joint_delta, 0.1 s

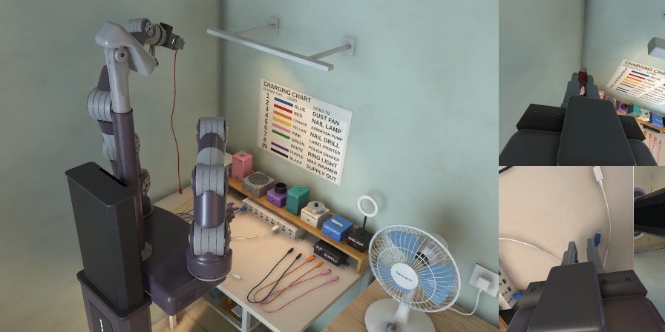R joints -45 23 27 112 -21 30 157, 285 -19 62, 0 -26 -96, -100 4 -1, 22. L joints 28 -13 -17 93 12 52 -19, 378 319 674, 87 28 -42, 26 -96 -10, 15. Torso joints 663. Base. Camera -642 -956 1154, 64 57 -51, 69 -73 4

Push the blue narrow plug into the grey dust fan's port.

R474493508512570497566500 L500500500500501500499485 B500500500
